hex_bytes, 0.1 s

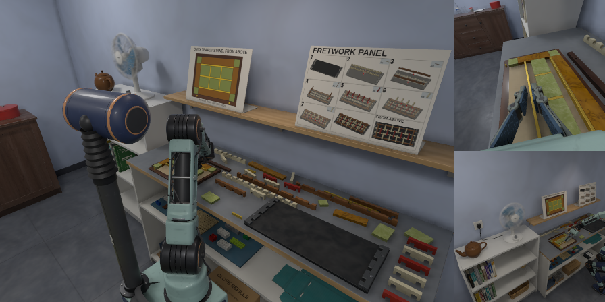R -260 664 1202, -55 59 59, 68 -9 72, 13. Base. Camera 694, -2 43 90, 100 4 0

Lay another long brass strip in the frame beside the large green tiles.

81C7E0809829718814FFE800800800
